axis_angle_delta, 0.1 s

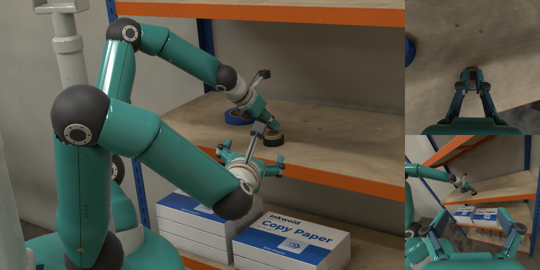R 392 -66 1153, 34 94 -7, 88 -34 -33, 96. L 532 458 1008, 57 32 -76, 49 -87 0, 13. Camera 213 -1229 1653, 6 93 -36, 99 -11 -11

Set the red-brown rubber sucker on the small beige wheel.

right position: 0.0 0.0 0.0
left position: -0.1 0.0 0.0; gripper: 3.2
